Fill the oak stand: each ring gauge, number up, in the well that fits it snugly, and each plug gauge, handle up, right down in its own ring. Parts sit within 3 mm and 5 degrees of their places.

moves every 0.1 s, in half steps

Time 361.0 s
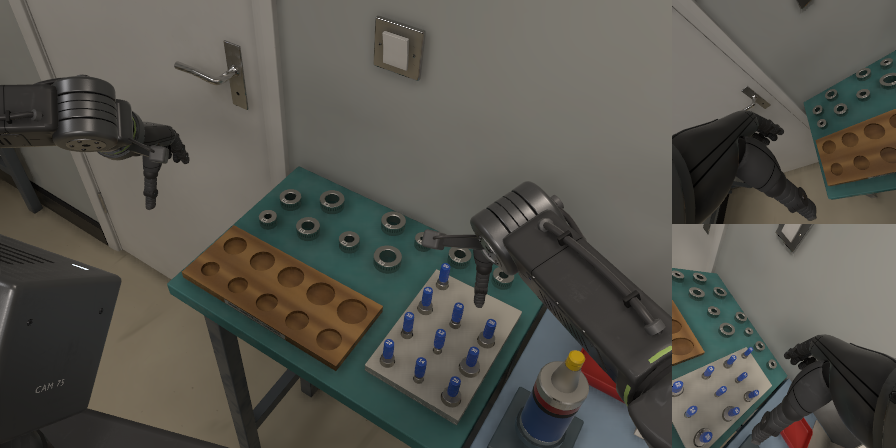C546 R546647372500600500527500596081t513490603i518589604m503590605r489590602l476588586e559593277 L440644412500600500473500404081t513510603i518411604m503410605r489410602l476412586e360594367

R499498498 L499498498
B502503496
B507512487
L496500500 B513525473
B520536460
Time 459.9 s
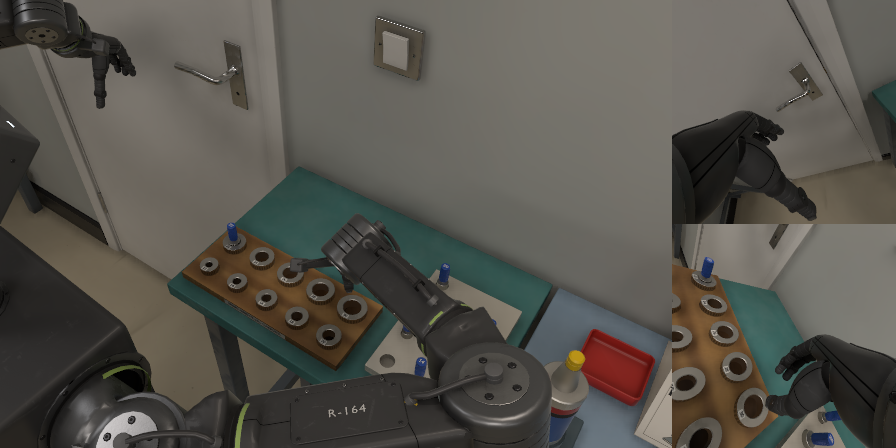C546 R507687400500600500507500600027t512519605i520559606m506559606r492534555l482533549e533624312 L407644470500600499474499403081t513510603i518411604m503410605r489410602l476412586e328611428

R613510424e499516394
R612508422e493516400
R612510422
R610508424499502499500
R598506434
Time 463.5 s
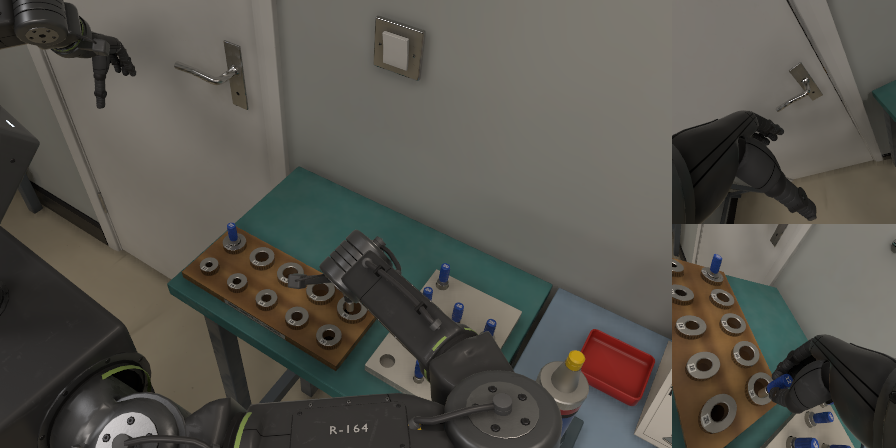C546 R502688396500600500509500600007t513528604i520548606m505548605r491535548l482535543e534624307 L407644470500600499474499403081t513510603i518411604m503410605r489410602l476412586e328611428

R376502554e486496624
R374504552e475500633
R376502554e466502633
R376502554e455504633
R376502554t500512496i499492497r500501499l500501499e443506630
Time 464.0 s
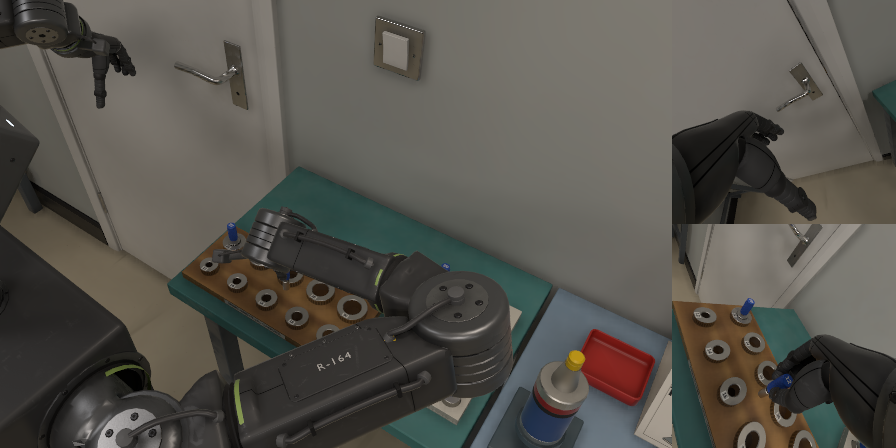C546 R476688408500600500509500600007t513528604i520548606m505548605r491535548l482535543e528624335 L407644470500600499474499403081t513510603i518411604m503410605r489410602l476412586e328611428

R377504552
R377502552
R380502550
R394502544e422508592
R415500534
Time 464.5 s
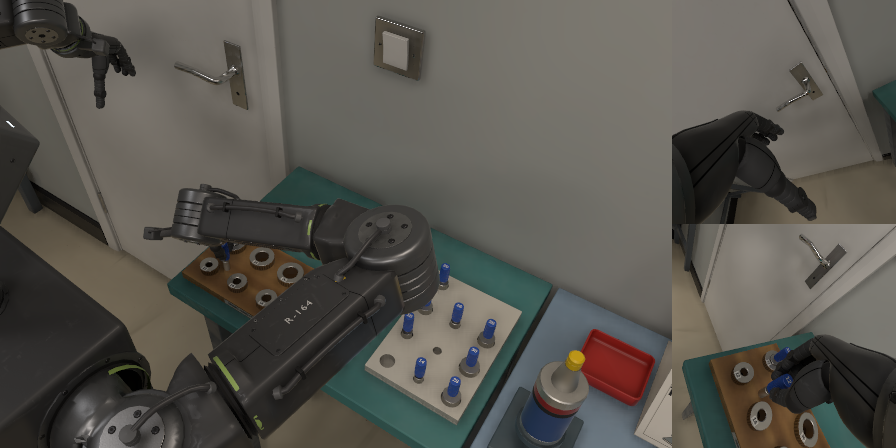C546 R451689419500600500509500600007t512528604i521547605m505548605r491536547l481536542e513626359 L407644470500600499474499403081t513510603i518411604m503410605r489410602l476412586e328611428

R448500521
hold
hold
hold
hold
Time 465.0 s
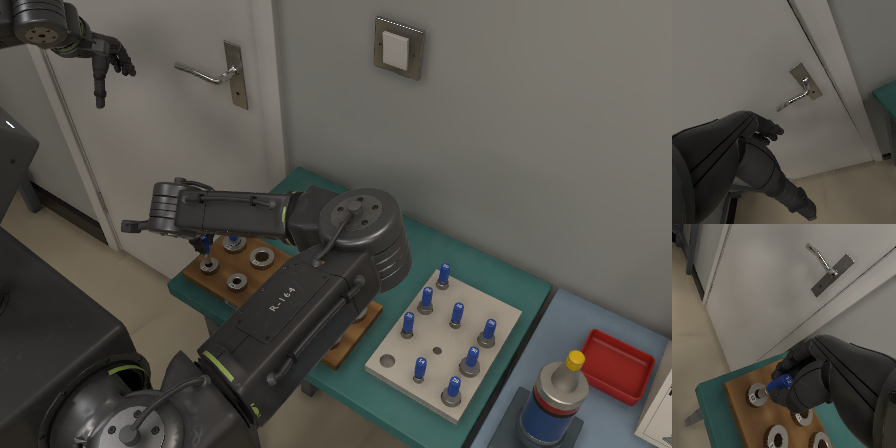C546 R444689422500600500509500600007t512528604i521547605m505548605r491536547l481536542e508626364 L407644470500600499474499403081t513510603i518411604m503410605r489410602l476412586e328611428

hold
R500502497501500501500
R500506497504500501500
R501510496507500501500
R500512497
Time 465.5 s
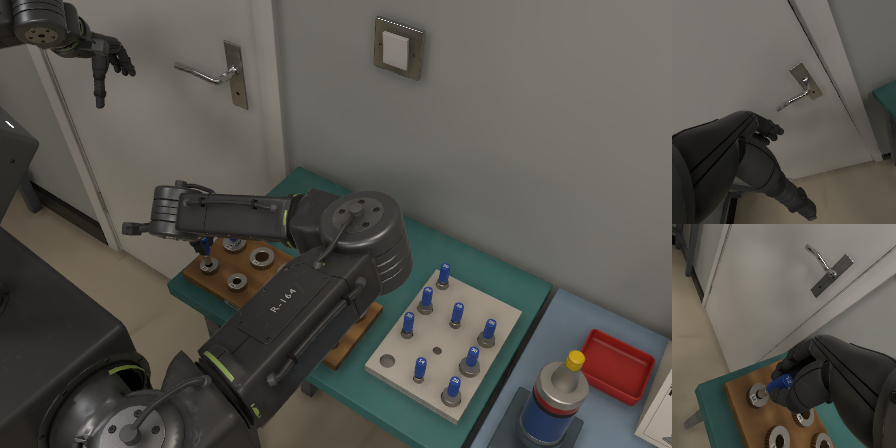C546 R444690422499600502509498600007t512528604i521547605m505548605r491536547l481536542e508627364 L407644470500600499474499403081t513510603i518411604m503410605r489410602l476412586e328611428

R500512497
R500512497
R500514497
R500514497
R500514497
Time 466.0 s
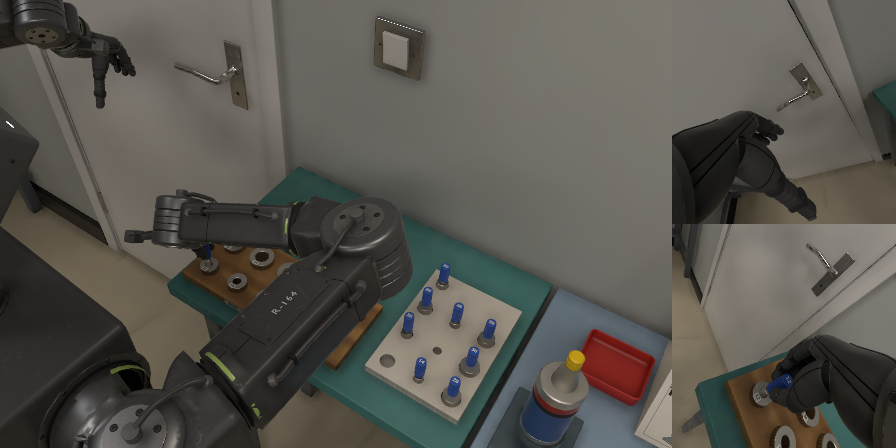C546 R444694422499600503509497600007t512528604i521547605m505548605r491536547l481536542e508630364 L407644470500600499474499403081t513510603i518411604m503410605r489410602l476412586e328611428

R500514497
R500514497
R500512497
R500508497
hold
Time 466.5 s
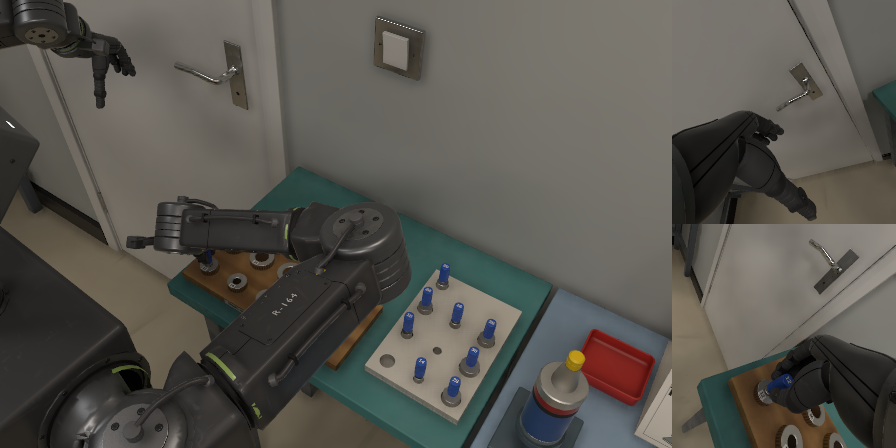C546 R444696422499600503509497600007t512528604i521547605m505548605r491536547l481536542e508632365 L407644470500600499474499403081t513510603i518411604m503410605r489410602l476412586e328611428

hold
R501500499500504500500t501509498i498493498m500495498
Rt500504499i499498499m500498499
R501500499500506500500t500499500i500501500m500501500
R500496497500506500500i500502500
R500474497t500499500i500502500m500502500
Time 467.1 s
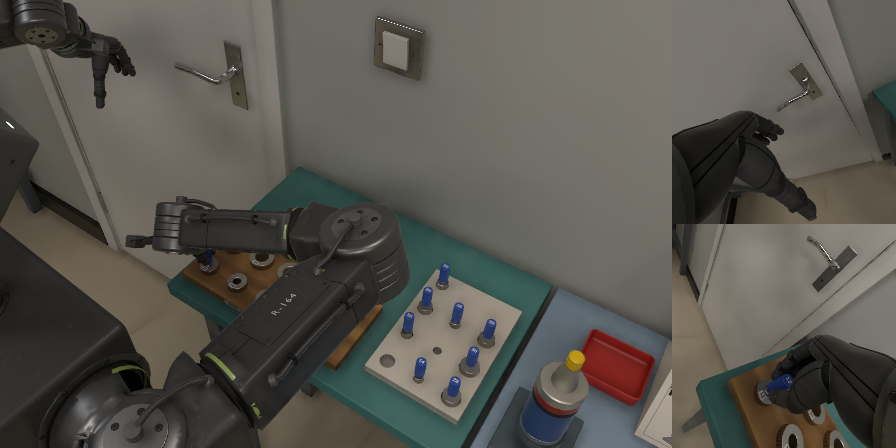C546 R444696422499600503512497599010t512526604i521549606m505550605r491536547l481536542e508632365 L407644470500600499474499403081t513510603i518411604m503410605r489410602l476412586e328611428

R504448496500504500500t500498500i500502500m500503500e501464496
R520434492t500495500i500506500m500507500r500500501l500500501e516452482
R542434486500502500500t501492500i500510500m500508500r500499503l500499503
R576454477497502500500t501495500r500497504l501498504
R609472470497504500500i499505500r500499505l501497504
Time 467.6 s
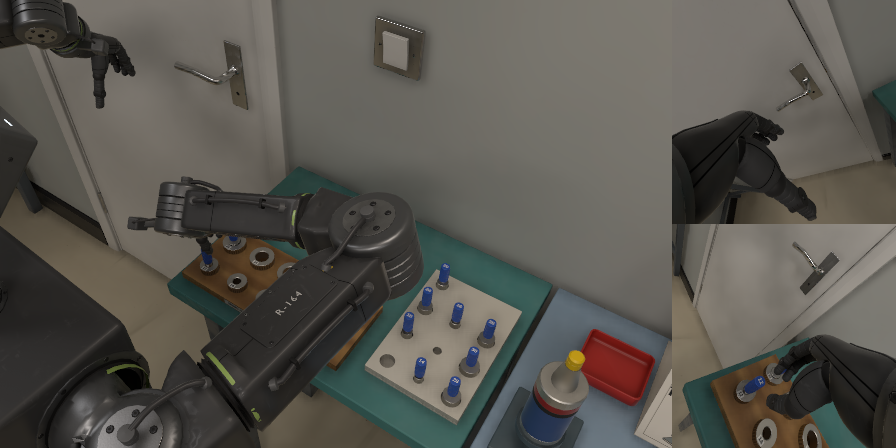C546 R450686421499600503514497599026t513520604i521558606m505558605r491534549l482534545e512625360 L407644470500600499474499403081t513510603i518411604m503410605r489410602l476412586e328611428

R629490465l501499504e575488400
R636502463500504500500r500499503l500499503
R636508463500504500500r500500502
R636508463499504499500r500500502l500500501
R636510463499504499500e544504394
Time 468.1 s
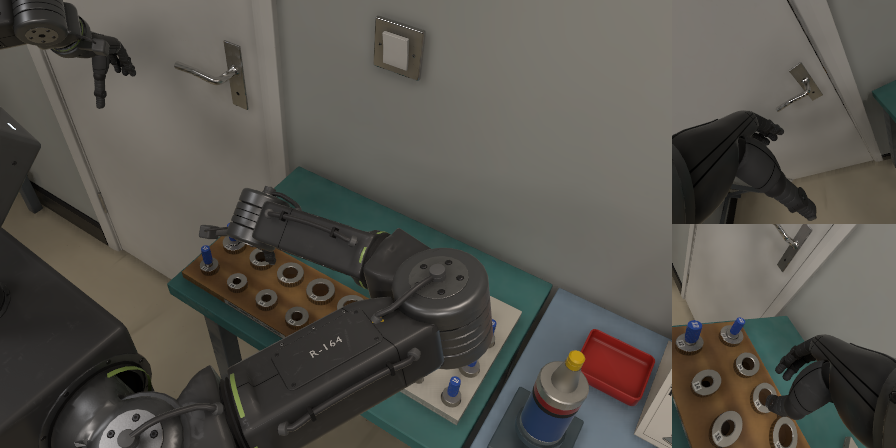C546 R477685414499600502516498599027t513519604i520560606m505559605r492534554l482533549e527624337 L407644470500600499474499403081t513510603i518411604m503410605r489410602l476412586e328611428

R637510462499504499500r500500501e534504398
R637510462497504500500r500500501e528502398
R637510462497504500500e520506407
R637510465499504499500e514508415
R637510465499504499500e508504424
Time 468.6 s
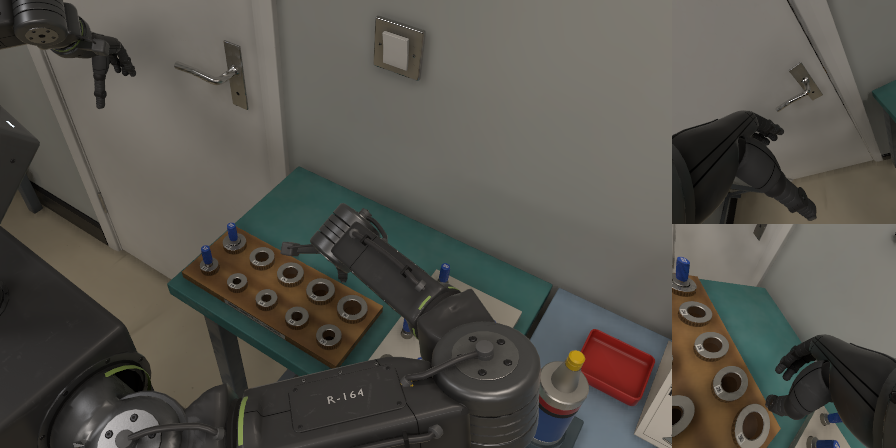C546 R506688407499600501519499598027t513519604i520560606m505559605r492534555l482533550e533625316 L407644470500600499474499403081t513510603i518411604m503410605r489410602l476412586e328611428

R636510463499504499500
R633510463499504499500
R616508469499504499500
R593506475
R559502483
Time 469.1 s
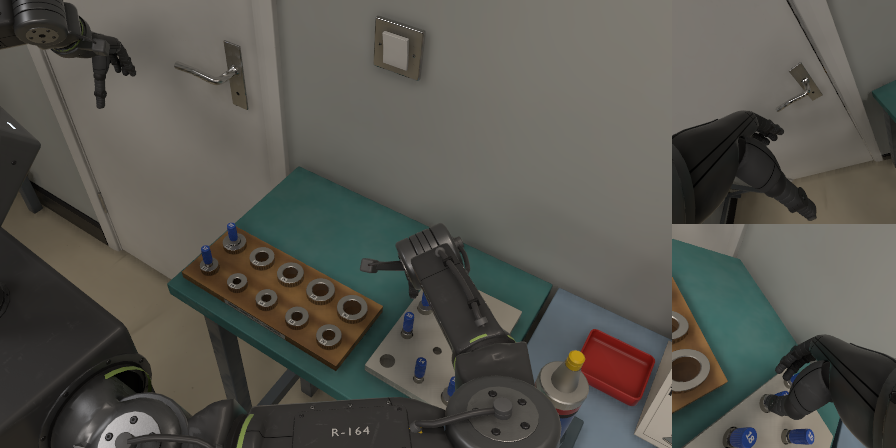C546 R532690400500600500521500598027t513519604i520560606m505559605r492534555l482533550e534627305 L407644470500600499474499403081t513510603i518411604m503410605r489410602l476412586e328611428

R528500492500502500500
hold
hold
hold
R499526499t500505500i500494500m500495500
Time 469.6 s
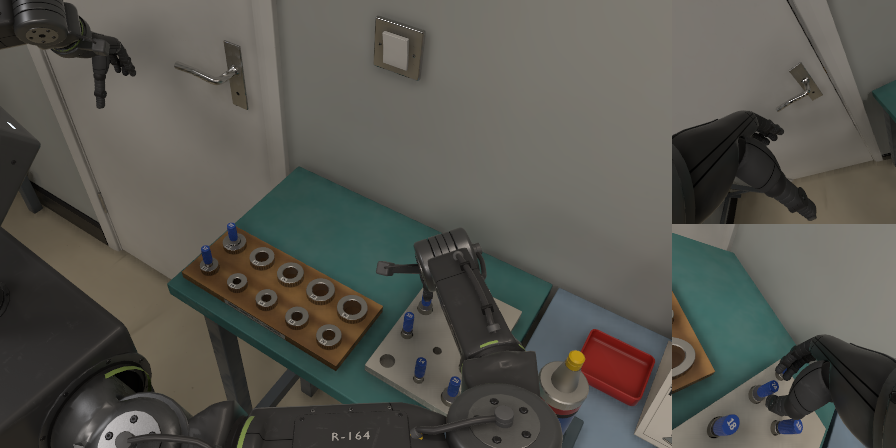C546 R536690399499600500522500598027t513519604i520559606m505559605r492534555l482533550e534628304 L407644470500600499474499403081t513510603i518411604m503410605r489410602l476412586e328611428

R499550499501500499500
R499550499i500494500m500495500
Rt500504500i500494500m500495500
Ri500494500m500495500
Rt500503500i500494500m500495500
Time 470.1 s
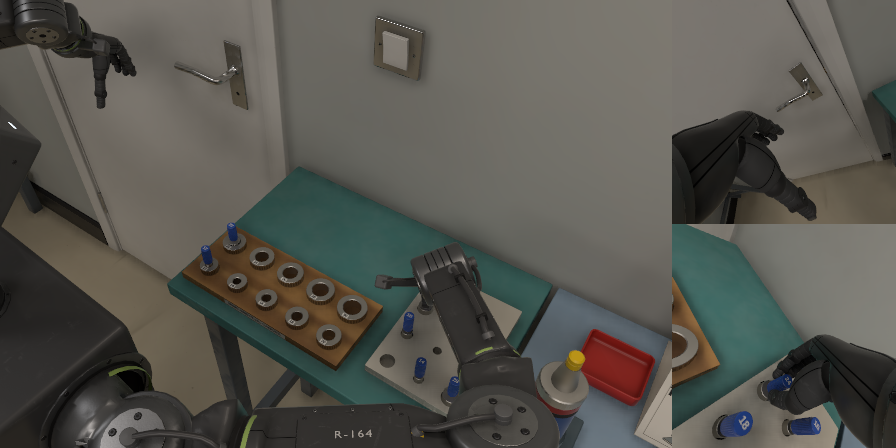C546 R536697399500600500522500598012t513526604i520550606m505550606r492534555l482533550e534631305 L407644470500600499474499403081t513510603i518411604m503410605r489410602l476412586e328611428

Rt500504500i500493499m500494499
R500500497t500499500i500499499m500496499
Rt500505499i499497499m500498499
Rt501511496i499496498m500497498r500500498l500500498
Rt501513496i499495498l501500498
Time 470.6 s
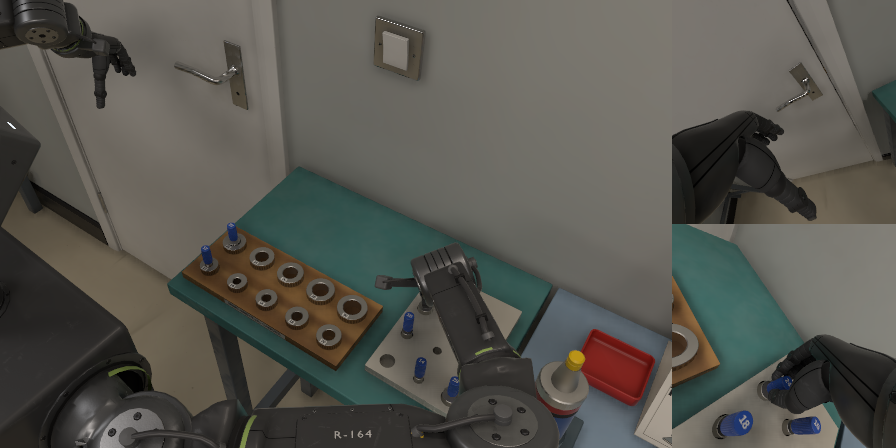C546 R536697399500600500522500598008t513527604i520547605m506548605r492534555l482533549e534631305 L407644470500600499474499403081t513510603i518411604m503410605r489410602l476412586e328611428

R499496499i499494498m499496498r500500497
R499476499t501511497i498493498m499494498l501501498e499482501
R494456500m499493497r500500498e499476499
R470444510r500500498l500500498
R441446520
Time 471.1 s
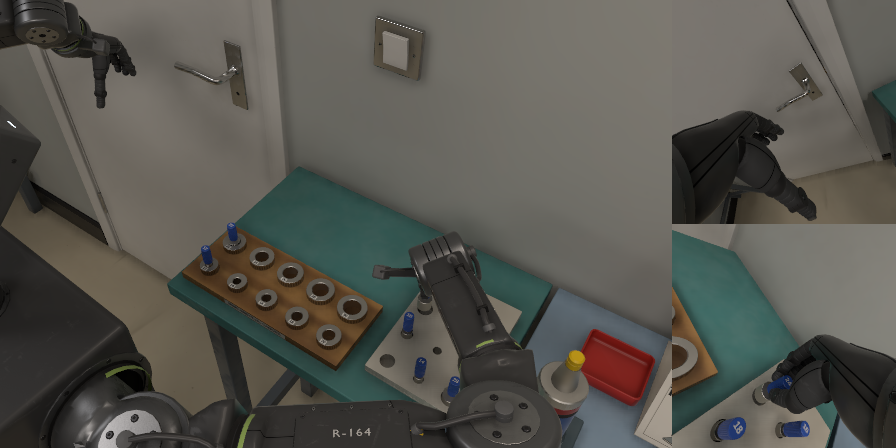C546 R534691400500600500522500598008t513527604i520547606m505548605r492534551l482533546e534628304 L407644470500600499474499403081t513510603i518411604m503410605r489410602l476412586e328611428

R407462534t501513495r500500498l500500498
R384478542r500500498
R371492550t501513496r500500498l500501498e493486581
R367500551i499493497r500501498
R366502550
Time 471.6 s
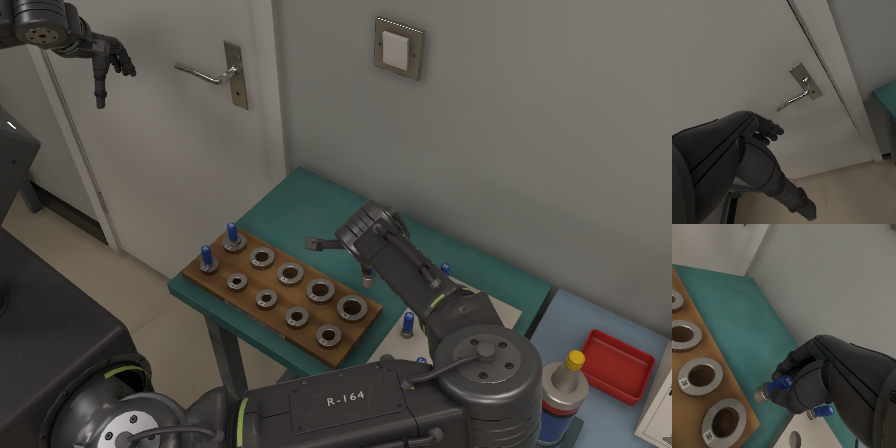C546 R510688410500600500522500598007t513527604i520547605m505548605r492534548l482534543e533625317 L407644470500600499474499403081t513510603i518411604m503410605r489410602l476412586e328611428

R366504550
R366504547
R367504548e460502613
R367504548r500501499l500501499e451500615
R370504548e441504616
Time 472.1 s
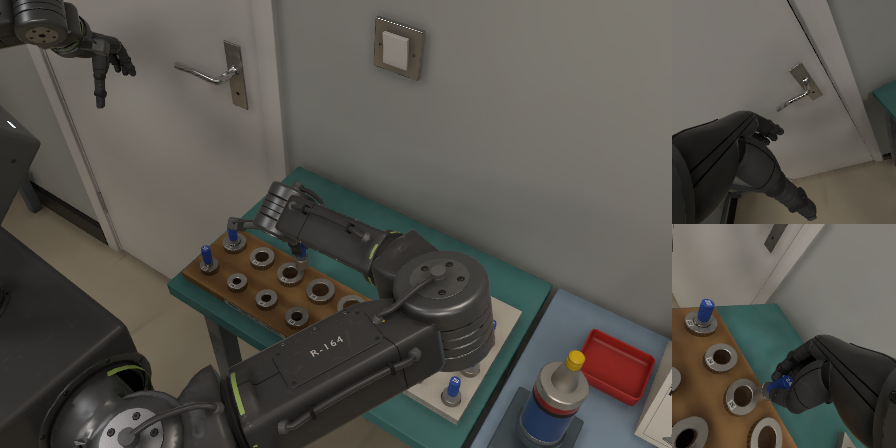C546 R482689420500600500522500598007t513528604i520546605m505548605r492535548l482535543e526625340 L407644470500600499474499403081t513510603i518411604m503410605r489410602l476412586e328611428

R384504542e443508599
R405504533e451508578
R441502520
hold
hold
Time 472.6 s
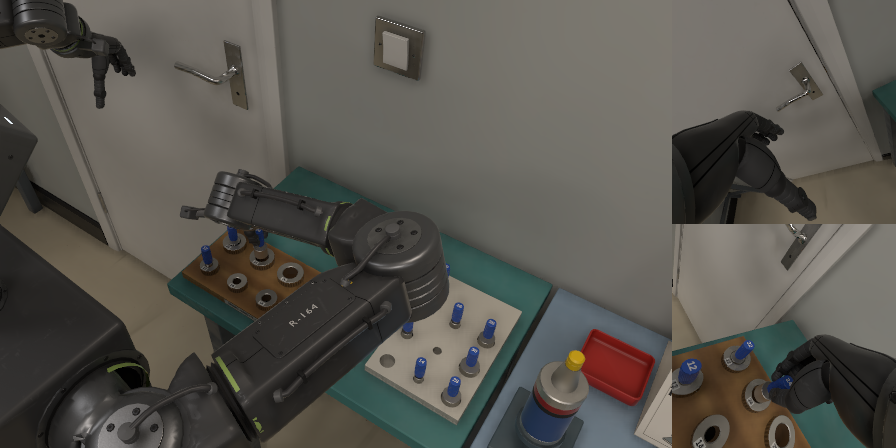C546 R466690426500600500522500598007t513528604i520546605m505548605r492535547l482535542e517626355 L407644470500600499474499403081t513510603i518411604m503410605r489410602l476412586e328610428

hold
hold
hold
R500500497
R500504500
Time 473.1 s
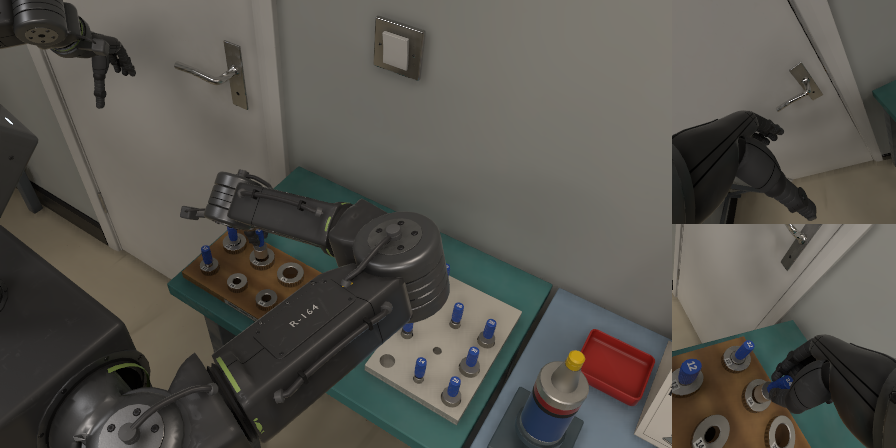C546 R466690426500600500522500598007t513528604i520546605m505548605r492535547l482535542e517626355 L407644470500600499474499403081t513510603i518411604m503410605r489410602l476412586e328610428

R500508500
R500512500
R500514497
R500514497
R500512497
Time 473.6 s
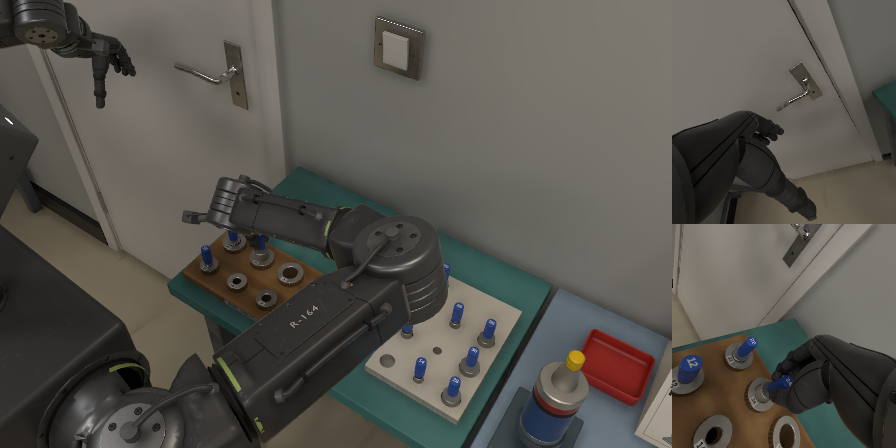C546 R466693427500600500522500598007t513528604i520546605m505548605r492535547l482535542e517628355 L407644470500600499474499403081t513510603i518411604m503410605r489410602l476412586e328610428

R500512497
R500512497
R500514497
R500514497
R500512497
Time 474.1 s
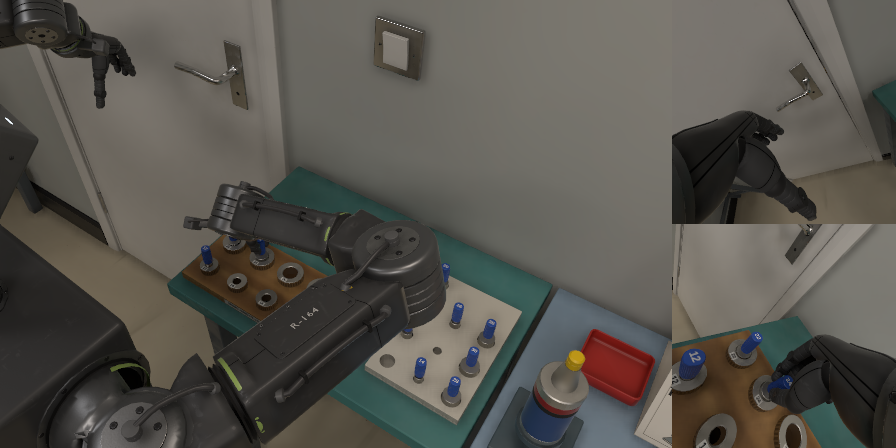C546 R466696427500600500522500598007t513528604i520546605m505548605r492535547l482535542e517630356 L407644470500600499474499403081t513510603i518411604m503410605r489410602l476412586e328610428

R500508497
hold
hold
hold
R500502497500498500500t500507498i499497499m500497499
R501502496500496500500t500501500i500499500m500499500
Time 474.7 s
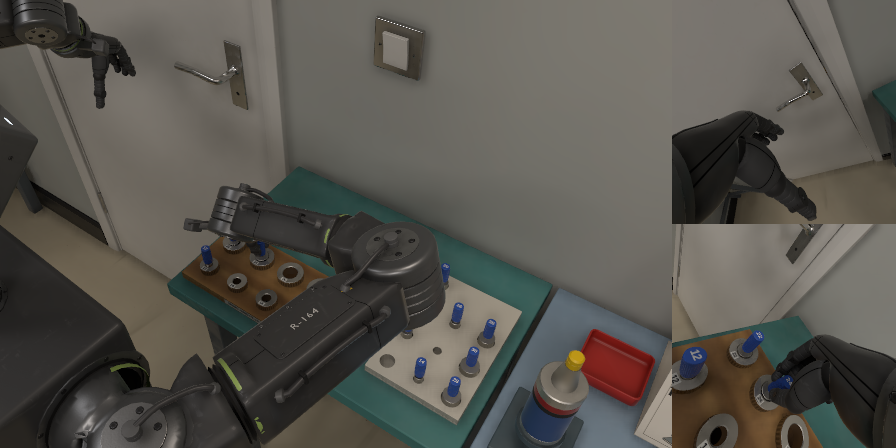C546 R466697427500600500521500598007t513527604i520546605m505548605r492535547l482535542e517631356 L407644470500600499474499403081t513510603i518411604m503410605r489410602l476412586e328610428

R501502496500494500500t500499500i500501500m500501500
R501498496t500498500i500502500m500502500
R500476497t500498500i500502500m500502500
R503450497t500498500i500503500m500503500e500462494
R510430490t500493500i500510500m500509500r500499502l500499501e508454483
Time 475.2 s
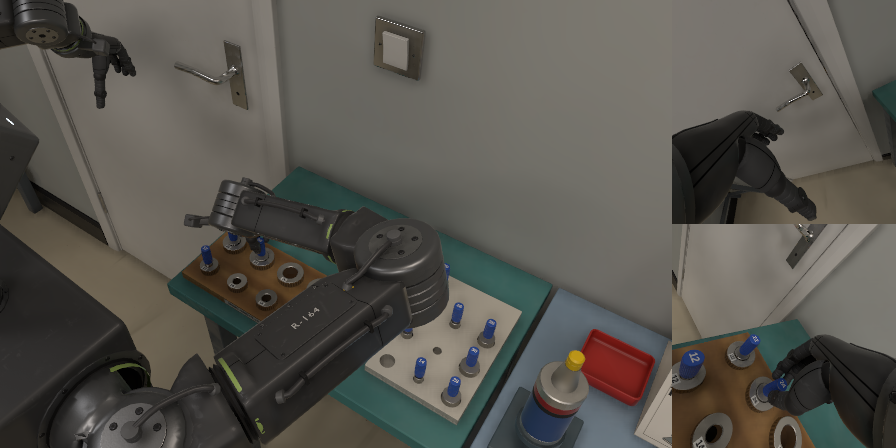C546 R467694427500600500519500598013t513524604i520549605m505551605r492535547l482535542e517629355 L407644470500600499474499403081t513510603i518411604m503410605r489410602l476412586e328610428

R521426476t500494500i500510500r500499505l500498504e516450467
R545446452t500496500l500499503
R569472431l501499505
R588494415r500500502
R595504408500502500500l500499503e554504384
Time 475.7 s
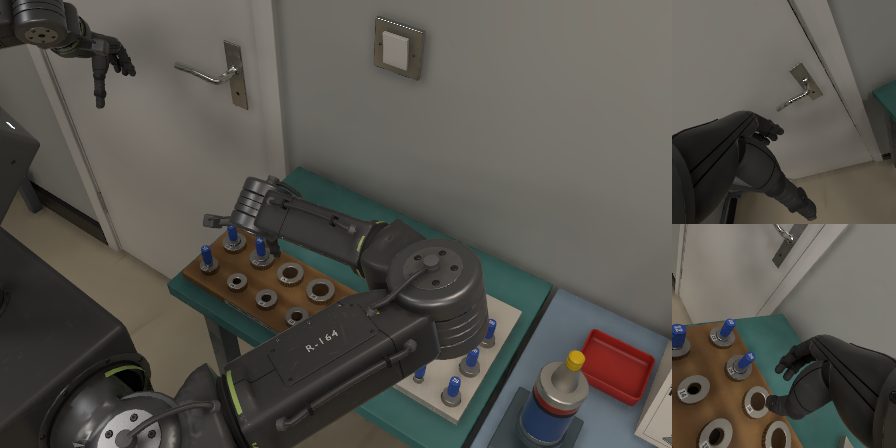C546 R479684415500600501519499598028t512519604i520559605m505559605r492534553l482533548e525622341 L407644470500600499474499403081t513510603i518411604m503410605r489410602l476412586e328611428

R598510405r500500502e548504373
R598510405m501500500l500500501
R598512405497502500500r500500502
R598512405
R598512405l500500501
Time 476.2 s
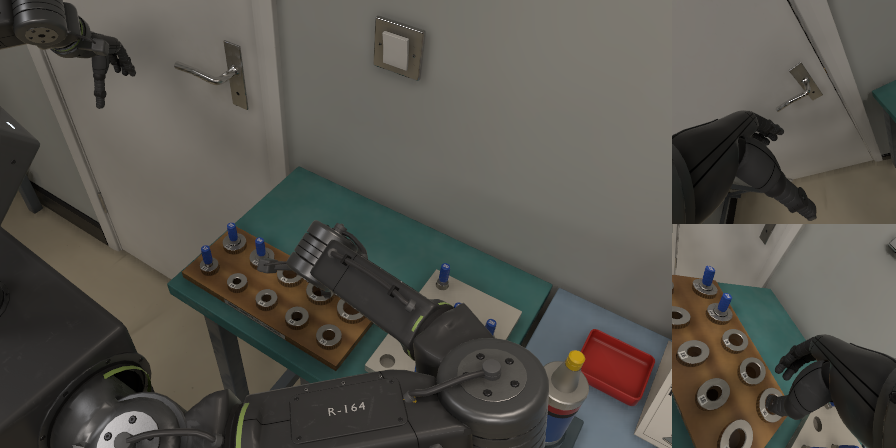C546 R499686396500600501521499598028t512519604i520559605m506559605r492534555l482533550e533625313 L407644470500600499474499403081t513510603i518411604m503410605r489410602l476412586e328611428

R596512404e497518359
R595512405e486518367
R595510405499502499500
R595510408
R593510409
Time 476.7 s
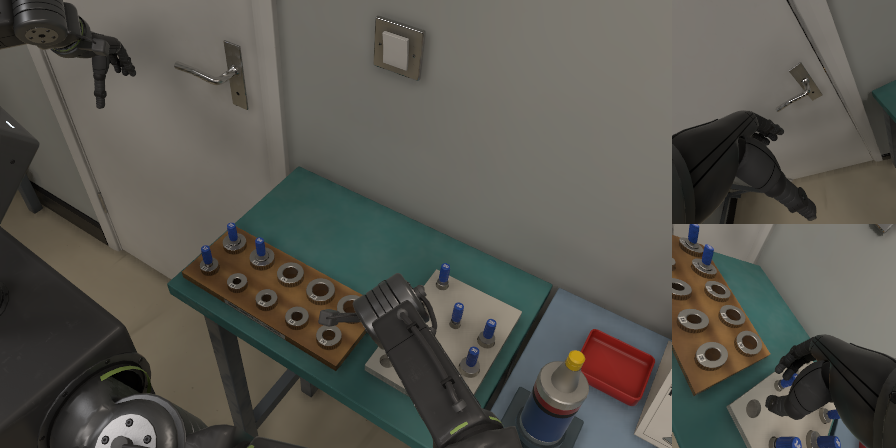C546 R519689377500600500521500598028t512519604i520559605m506559605r492534555l482533550e531630284 L407644470500600499474499403081t513510603i518411604m503410605r489410602l476412586e328611428

R582510421500502500500
R565508435
R540504460
R518500479
hold
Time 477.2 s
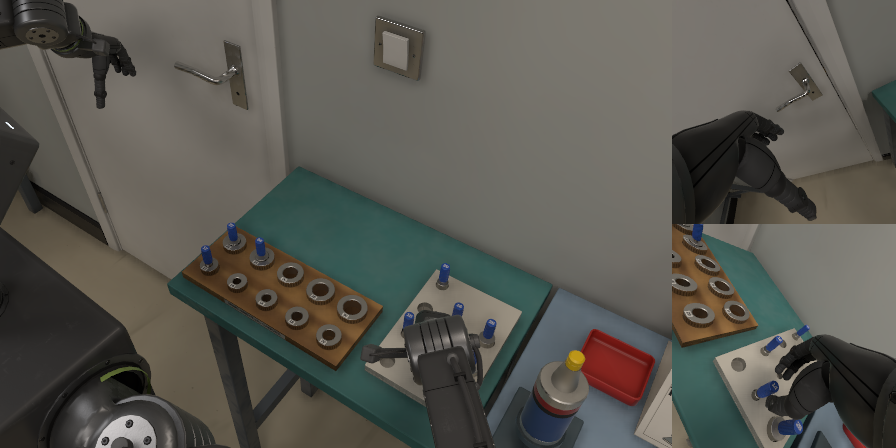C546 R530690367500600501522499598028t512519604i520559605m506559605r492534555l482533550e525634270 L407644470500600499474499403081t513510603i518411604m503410605r489410602l476412586e328611428

hold
hold
R497528500t500503500i500497500m500497500
R499552501t500505500i500495500m500494500
R497550500t500505500i500495500
R499528499t500504500i500494500m500494500
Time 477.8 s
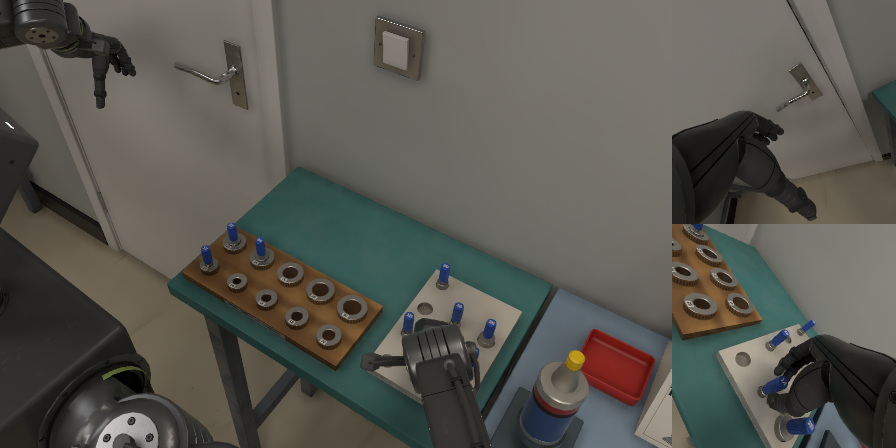C546 R530696367500600500522500598019t513523604i520555605m506554606r492534555l482533550e525635271 L407644470500600499474499403081t513510603i518411604m503410605r489410602l476412586e328611428

Rt500504500i500494500m500494500
Rt500504500i500494500m500494500
Rt500504500i499494500m500494500
Rt500499500i499494500m500498500
Rt500504499i499498499m499498499
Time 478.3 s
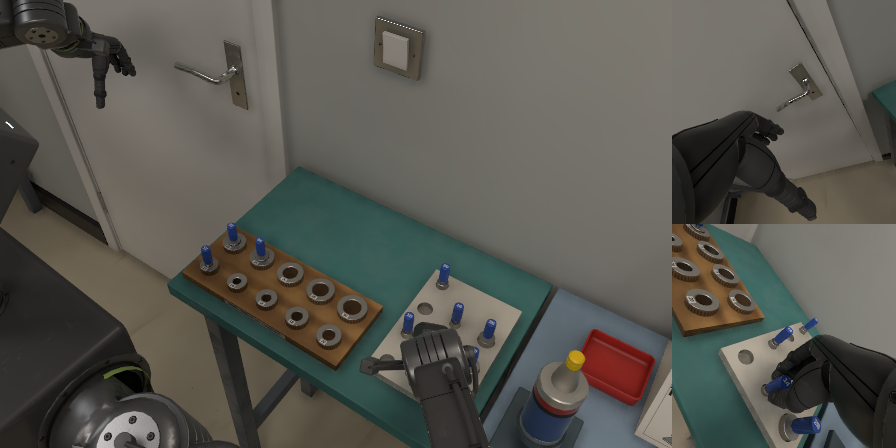C546 R530697367500600500522500598010t512525605i520548606m506548606r492534555l482533550e525635271 L407644470500600499474499403081t513510603i518411604m503410605r489410602l476412586e328611428

Rt501510497i499497498m499496497r500500499l501500498
Rt502515495i499496497m499495497r500500497
R499496499t501511497i499496498m500496498
R499476499i499494498l501500498
R494456503m500495498r500500498
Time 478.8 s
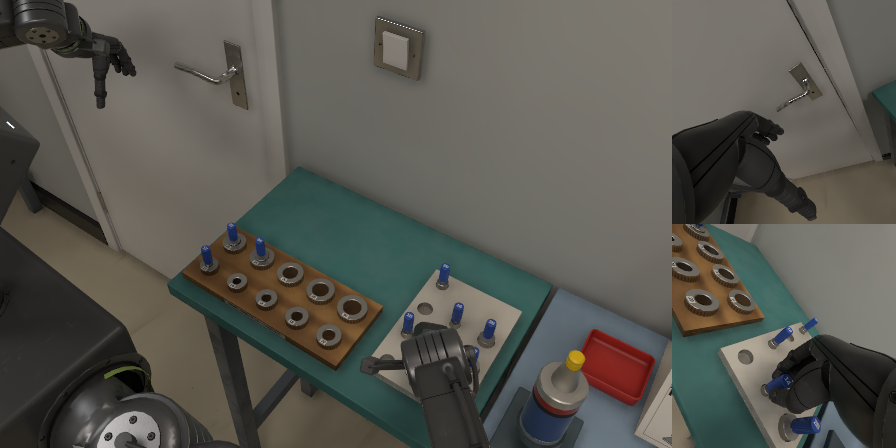C546 R530697367500600500522500598008t513527604i520549605m505547605r492534553l483533548e525635271 L407644470500600499474499403081t513510603i518411604m503410605r489410602l476412586e328611428

R473446516t500510497r500500498l500500498
R448448533
R418464551t500511497r500500498l500500498e527472561
R397478564t501512497i499493498m500494498r500500498e535464586
R384490571t501513496r499500498l500500498
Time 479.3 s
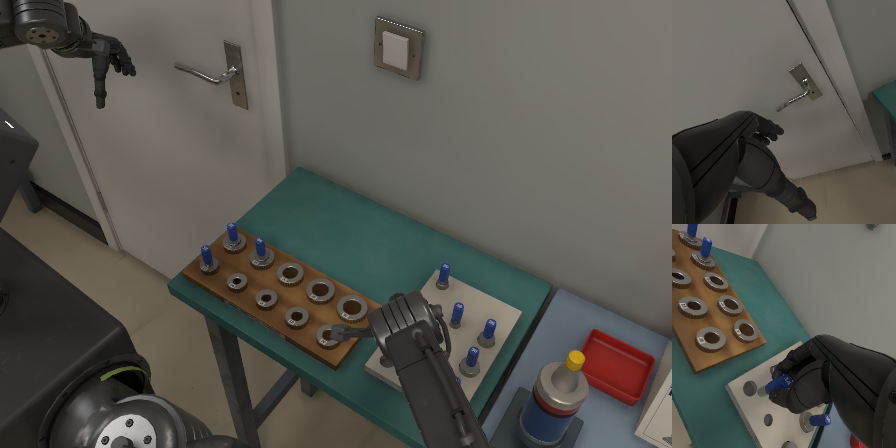C546 R521688373500600500522500598008t512527604i520548605m505547605r492534550l482533546e529631279 L407644470500600499474499403081t513510603i518411604m503410605r489410602l476412586e328610428

R378498574500500500500m500493497r499501498l500501498
R378502574i498493497
R378504574e514480658
R378504574e501484663
R378504574t501513496r500501499l500501499e487490665
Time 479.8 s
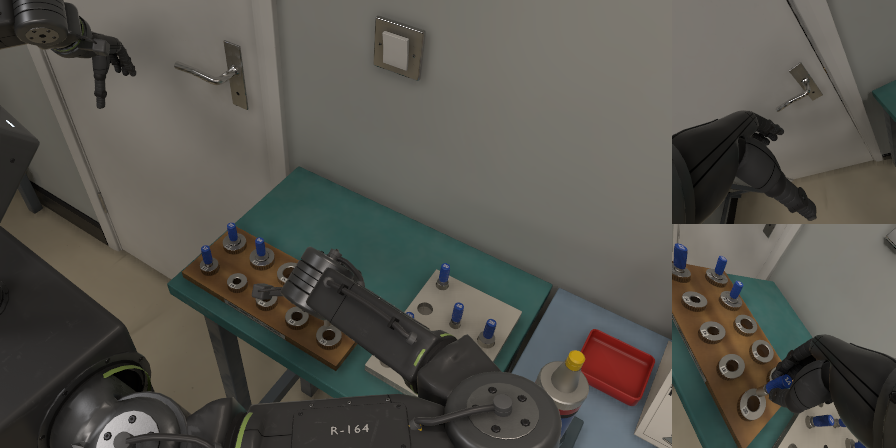C546 R494688390501600499522500597007t512528604i520548605m506547606r491535548l482534543e534625309 L407644470500600499474499403081t513510603i518411604m503410605r489410602l476412586e328610428

R378504574e473496665
R378504574e456502663
R378504574e443506656
R380506569e431496646
R394502561e428482623
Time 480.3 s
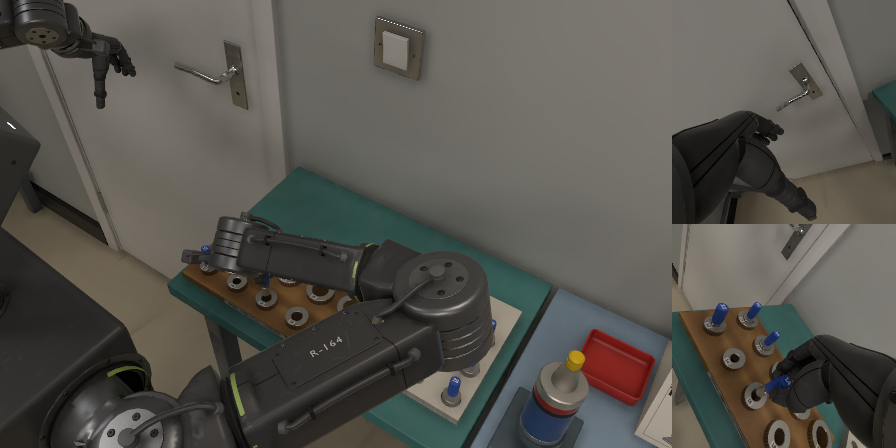C546 R468689406501600499522501597007t512528604i520548605m506547606r491536547l482535543e525625343 L407644470500600499474499403081t513510603i518411604m503410605r489410602l476412586e328611428

R415502548e438484593
R448500530e459490555
hold
hold
hold
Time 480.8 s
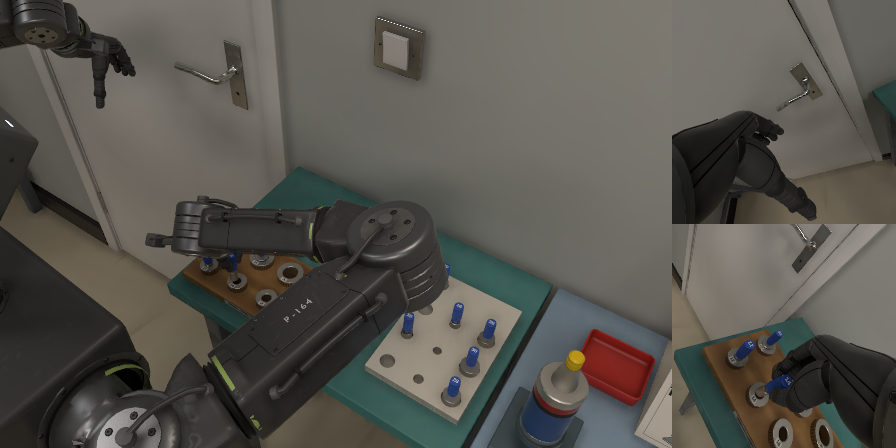C546 R457690413500600500522500598007t512527604i520548605m506547606r491536547l482535543e516623355 L407644470500600499474499403081t513510603i518411604m503410605r489410602l476412586e328611428

hold
hold
R501502499499500499500
R503506500497500497500e489488508
R503508500e487484510
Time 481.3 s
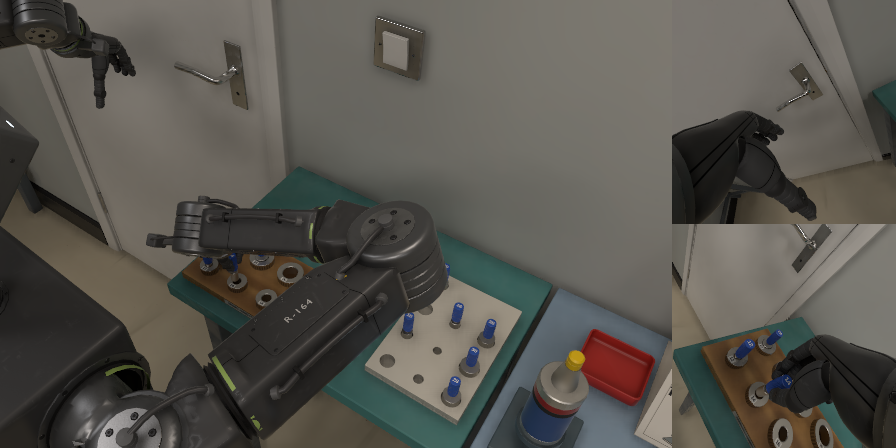C546 R457690413501600499522501598007t512527604i520548605m506547606r491536547l482535543e515622356 L407644470500600499474499403081t513510603i518411604m503410605r489410602l476412586e328611428

R501510499499500496500e492486508
R500512497e492494508
R500514497e497500506
R500514497e499500504
R500514497e499506504
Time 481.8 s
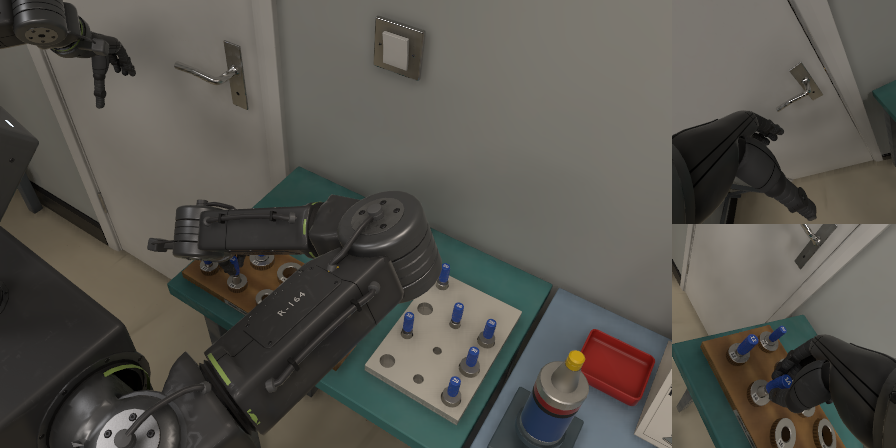C546 R457693413503600498522501598007t512527604i520548605m506547606r491536547l482535543e514621357 L407644470500600499474499403081t513510603i518411604m503410605r489410602l476412586e328611428

R500514497t502513495m499493496r500501500e500504503
R500512497
R500512497
R500512497
hold
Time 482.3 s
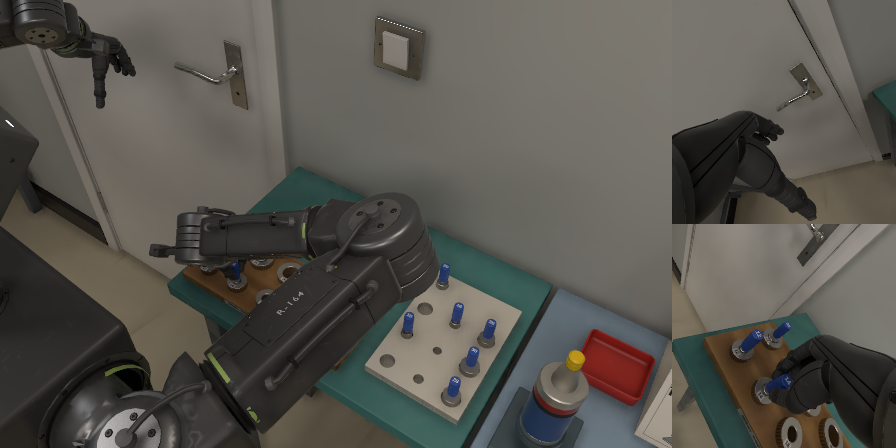C546 R457696413503600498522501598007t513527604i520548605m506547605r492536547l482535543e513622358 L407644470500600499474499403081t513510603i518411604m503410605r489410602l476412586e328611428

R500504497
hold
hold
R501502499500502500500t501507498i499496499m500497499
R501502499500504500500t500501500i500499500m500499500
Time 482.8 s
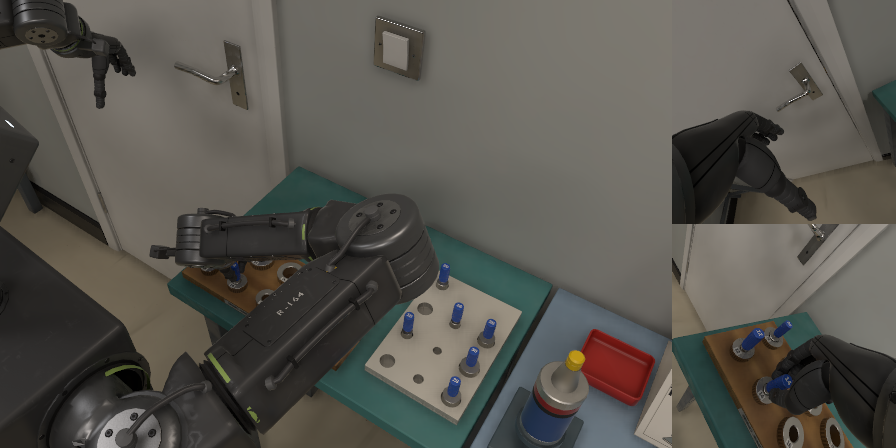C546 R457697413503600498523501597008t513527604i520548605m506547605r492536547l482535543e513623358 L407644470500600499474499403081t513510603i518411604m503410605r489410602l476412586e328611428

Rt500499500i500501500m500501500
R500496497500506500500t500499500i500502500m500502500
R500474497501508501500t500499500i500503500m500503500e494476500
R503448497501510501500t500498500i500503500m500503500e489442494
R520432492500510500500t500492500i500509500m500510500r500500501l500499502e500428477
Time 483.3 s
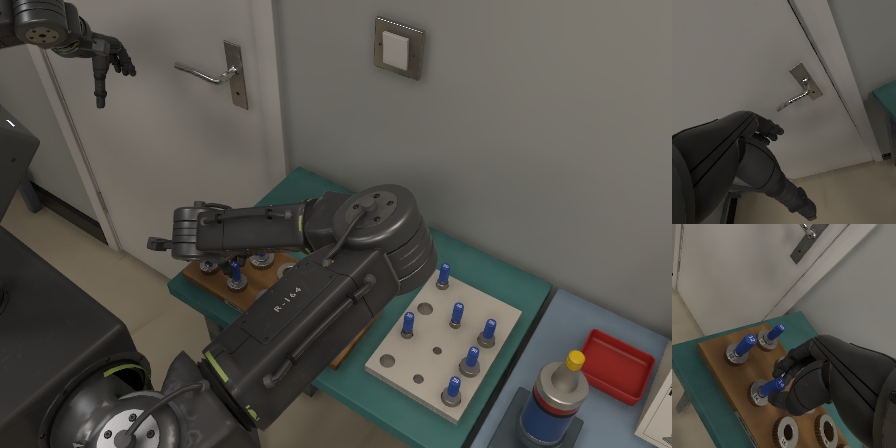C546 R458692413502600499528501596014t512524604i521552606m506551605r492536547l482535543e512619358 L407644470500600499474499403081t513510603i518411604m503410605r489410602l476412586e328611428

R541432484500510500500t500493500r500498505l500498504e514438458
R575450473500512500500t500496500r500499503l500499503e541460431
R606470465501516501500t501500500i499502500r500498505l501498503e557480409
R627486460500518500500t500501500r500499504l501500504e564494397
R634496459500518500500r500499504e565514390
